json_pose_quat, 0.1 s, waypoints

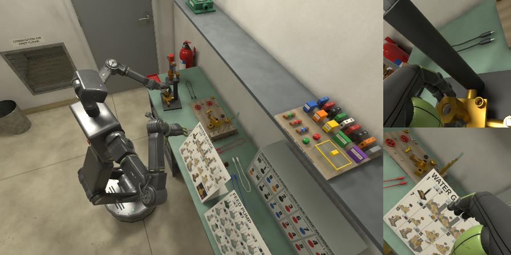R 305 -316 1205, -1 0 -100, 100 1 -1, 96, tips 15 -12 123, 21 106 124, 4 106 125, -13 107 122, -28 104 102. L 621 251 915, 13 2 -99, -98 -15 -13, 32, tips 22 -22 124, 25 -68 125, 6 -70 125, -10 -43 56, -22 -42 51. Base. Camera -31 -834 2114, 40 45 -80, 79 -62 4
{"right": {"position": [0.305, -0.316, 1.205], "rotation": [0.001, -0.705, -0.709, 0.003], "gripper": 0.096, "thumb": [0.015, -0.012, 0.123], "index": [0.021, 0.106, 0.124], "middle": [0.004, 0.106, 0.125], "ring": [-0.013, 0.107, 0.122], "little": [-0.028, 0.104, 0.102]}, "left": {"position": [0.621, 0.251, 0.915], "rotation": [0.052, -0.756, 0.652, -0.043], "gripper": 0.032, "thumb": [0.022, -0.022, 0.124], "index": [0.025, -0.068, 0.125], "middle": [0.006, -0.070, 0.125], "ring": [-0.010, -0.043, 0.056], "little": [-0.022, -0.042, 0.051]}, "base": [0.000, 0.000, 0.000]}

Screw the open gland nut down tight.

{"right": {"rotation": [0.001, -0.708, -0.707, -0.001]}, "left": {"position": [0.621, 0.252, 0.915], "rotation": [0.056, -0.756, 0.651, -0.043], "gripper": 0.055, "thumb": [0.016, -0.010, 0.124], "index": [0.024, -0.083, 0.125], "middle": [0.006, -0.082, 0.125], "ring": [-0.010, -0.041, 0.060], "little": [-0.022, -0.040, 0.054]}, "base": [0.000, 0.000, -0.001]}
